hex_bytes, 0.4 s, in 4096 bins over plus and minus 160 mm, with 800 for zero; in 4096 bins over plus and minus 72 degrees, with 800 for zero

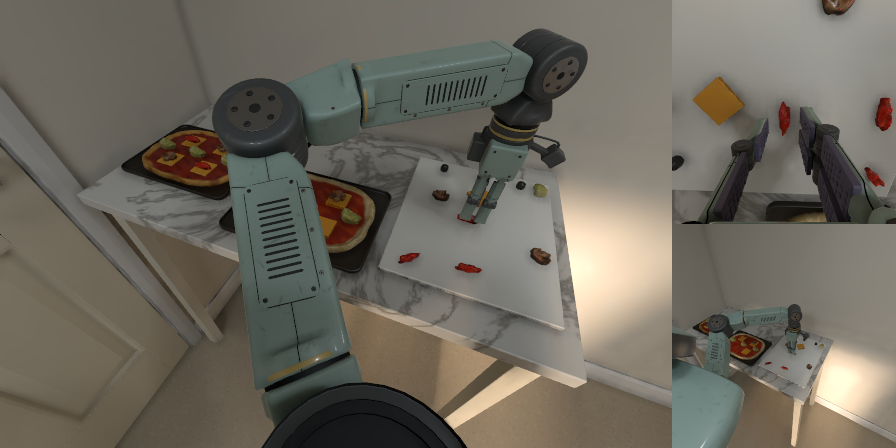R 262 386 407, 0 100 0, -34 0 -94, 33. Base. Head 13 47. Camera 438, 0 73 68, 100 0 0

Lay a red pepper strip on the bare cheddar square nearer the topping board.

8067FF8DD800800800C61800800800800800
